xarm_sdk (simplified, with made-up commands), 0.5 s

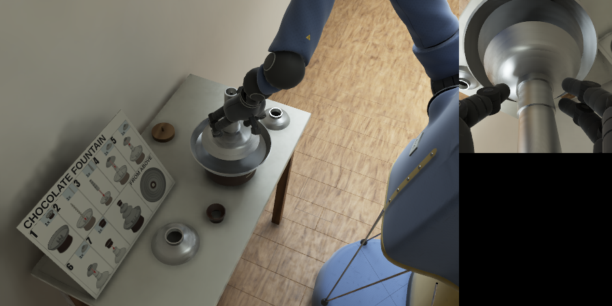R 649 0 215, 32 -26 -91, 77 63 8, 68, tips 0 -46 176, 15 45 178, -15 44 178. Base. Camera 383 846 1169, 20 -60 -77, -95 -32 1
arm.set_servo_cartesian([649.3, 0.5, 215.2, 174.7, 23.7, 127.4])
arm.set_gripper_position(378)
arm.move_thumb(0.0, -46.1, 176.5)
arm.move_index(15.2, 44.6, 177.6)
arm.move_middle(-15.2, 43.7, 177.5)
base.move(0.0, 0.0, 0.0)

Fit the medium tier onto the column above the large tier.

arm.set_servo_cartesian([621.4, 86.1, 239.6, 175.5, 21.0, 127.8])
arm.set_gripper_position(326)
arm.move_thumb(0.0, -41.1, 176.5)
arm.move_index(15.2, 39.6, 177.6)
arm.move_middle(-15.2, 39.7, 177.5)
